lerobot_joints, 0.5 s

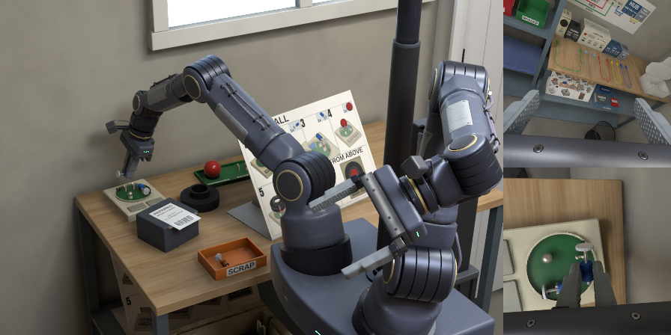R joints 65 43 -20 58 28 47 -94, 262 -797 83, 26 -20 -94, 2 -98 22, 13. L joints 60 -32 9 104 54 75 127, 347 332 520, 84 -29 -45, -10 -91 40, 110. Torso joints 588. Base. Camera 943 1181 1172, -42 -78 -46, -88 48 0
{"right_j1.pos": 64.6, "right_j2.pos": 43.2, "right_j3.pos": -19.7, "right_j4.pos": 58.4, "right_j5.pos": 27.5, "right_j6.pos": 47.3, "right_j7.pos": -93.6, "right_grip.pos": 12, "left_j1.pos": 60.0, "left_j2.pos": -32.5, "left_j3.pos": 9.4, "left_j4.pos": 104.5, "left_j5.pos": 54.1, "left_j6.pos": 74.8, "left_j7.pos": 126.8, "left_grip.pos": 100, "t1.pos": 588.1, "forward.pos": 0.0, "left.pos": 0.0, "turn_left.pos": 0.0}

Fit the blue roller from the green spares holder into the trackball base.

{"right_j1.pos": 65.1, "right_j2.pos": 45.5, "right_j3.pos": -19.1, "right_j4.pos": 58.5, "right_j5.pos": 27.7, "right_j6.pos": 45.1, "right_j7.pos": -94.2, "right_grip.pos": 0, "left_j1.pos": 60.0, "left_j2.pos": -32.5, "left_j3.pos": 9.4, "left_j4.pos": 104.5, "left_j5.pos": 54.1, "left_j6.pos": 74.8, "left_j7.pos": 126.8, "left_grip.pos": 100, "t1.pos": 588.2, "forward.pos": 0.0, "left.pos": 0.0, "turn_left.pos": 0.0}
